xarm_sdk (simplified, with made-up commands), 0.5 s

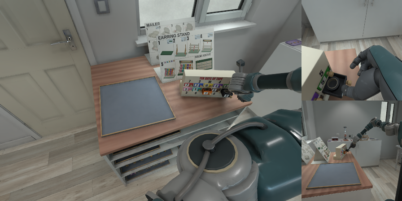R 82 -754 915, 37 -42 -83, -82 -57 -8, 25, tips 15 19 124, 16 75 125, 7 43 74, -10 40 66, -21 39 59. Base. Head -50 48. Camera 100 -67 1425, 43 -51 -74, -77 -64 0
arm.set_servo_cartesian([82.3, -753.6, 915.2, -174.6, -33.3, -58.2])
arm.set_gripper_position(220)
arm.move_thumb(15.1, 19.2, 124.3)
arm.move_index(15.5, 75.0, 125.1)
arm.move_middle(6.6, 43.0, 74.0)
arm.move_ring(-9.9, 40.4, 65.8)
arm.move_little(-21.1, 39.4, 59.3)
base.move(0.0, 0.0, 0.0)
head.move(-50.0, 47.7)

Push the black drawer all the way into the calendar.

arm.set_servo_cartesian([86.2, -771.8, 916.8, -168.5, -22.8, -64.4])
arm.set_gripper_position(316)
arm.move_thumb(15.1, 11.9, 124.3)
arm.move_index(14.6, 81.6, 125.0)
arm.move_middle(6.6, 43.1, 73.8)
arm.move_ring(-10.0, 40.8, 65.1)
arm.move_little(-20.8, 39.3, 59.4)
base.move(0.1, -0.1, 0.0)
